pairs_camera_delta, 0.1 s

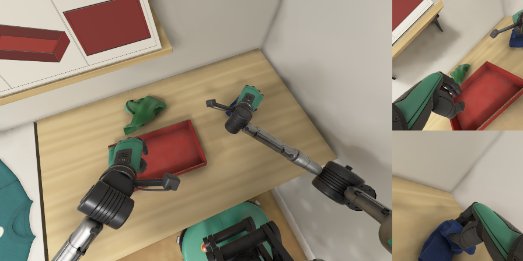R 195 -122 728, 21 3 98, 43 -90 -6, 9, tips 16 27 125, 21 52 126, 3 51 127, -13 48 122, -28 49 109. L -146 77 506, -1 31 95, 17 94 -30, 18, tips 15 -30 124, 21 -63 125, 4 -63 125, -13 -64 122, -28 -66 109. Base. Camera 676, 0 -38 -93

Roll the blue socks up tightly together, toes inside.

R: position x=+2 y=-2 z=+0 rotation rx=+7.7 ry=+4.2 rz=-1.2 grip=-9 thumb thumb_x=+1 thumb_y=+18 thumb_z=-5 index index_x=+0 index_y=-11 index_z=-4 middle middle_x=+2 middle_y=-6 middle_z=-3 ring ring_x=+0 ring_y=+0 ring_z=-1 little little_x=+0 little_y=+0 little_z=+0 | L: position x=+0 y=+0 z=+0 grip=-1 thumb thumb_x=+1 thumb_y=+0 thumb_z=+0 middle middle_x=+1 middle_y=-1 middle_z=+0 ring ring_x=+0 ring_y=+1 ring_z=+0 little little_x=+0 little_y=+0 little_z=+0 | base forward=+0 left=+0 turn_left=+0.0
